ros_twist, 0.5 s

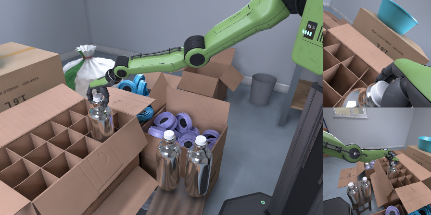R 667 -483 790, 11 -8 -99, 80 -59 14, 48, tips 15 13 125, 24 76 125, 6 76 125, -10 43 56. Camera 633 483 1339, -21 -82 -53, -97 25 0

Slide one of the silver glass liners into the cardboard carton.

twist: {linear: {x: 0.000, y: 0.000, z: -0.094}, angular: {x: 0.00, y: 0.00, z: 0.00}}
gripper: {position: 0.033}
thumb: {thumb_x: 0.000, thumb_y: 0.000, thumb_z: 0.000}
index: {index_x: 0.000, index_y: 0.000, index_z: 0.000}
middle: {middle_x: 0.000, middle_y: 0.000, middle_z: 0.000}
ring: {ring_x: 0.000, ring_y: 0.000, ring_z: 0.000}
